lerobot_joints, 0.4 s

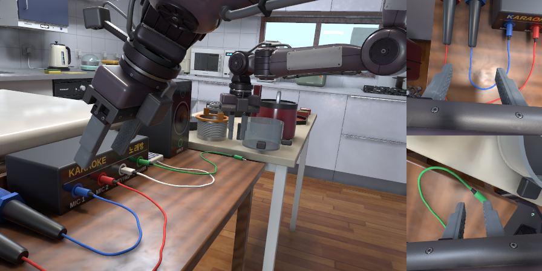R joints 0 0 20 87 -3 -86 46, 427 -351 73, 0 0 -100, -89 -46 0, 24. L joints -7 35 -22 111 -25 -60 60, 462 202 156, 50 -1 -87, -2 -100 0, 60. Torso joints 864. Base. Camera 196 529 283, 35 -91 -23, -93 -37 7
{"right_j1.pos": -0.3, "right_j2.pos": 0.0, "right_j3.pos": 20.2, "right_j4.pos": 86.8, "right_j5.pos": -3.1, "right_j6.pos": -86.3, "right_j7.pos": 45.6, "right_grip.pos": 22, "left_j1.pos": -7.1, "left_j2.pos": 35.2, "left_j3.pos": -21.6, "left_j4.pos": 111.1, "left_j5.pos": -25.4, "left_j6.pos": -60.1, "left_j7.pos": 60.4, "left_grip.pos": 55, "t1.pos": 864.4, "forward.pos": 0.0, "left.pos": 0.0, "turn_left.pos": 0.0}

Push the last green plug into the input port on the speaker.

{"right_j1.pos": 0.9, "right_j2.pos": -0.8, "right_j3.pos": 17.2, "right_j4.pos": 85.9, "right_j5.pos": 17.3, "right_j6.pos": -86.6, "right_j7.pos": 68.1, "right_grip.pos": 22, "left_j1.pos": -7.1, "left_j2.pos": 35.2, "left_j3.pos": -21.6, "left_j4.pos": 111.1, "left_j5.pos": -25.3, "left_j6.pos": -60.1, "left_j7.pos": 60.4, "left_grip.pos": 55, "t1.pos": 864.4, "forward.pos": -0.1, "left.pos": 0.0, "turn_left.pos": 0.0}
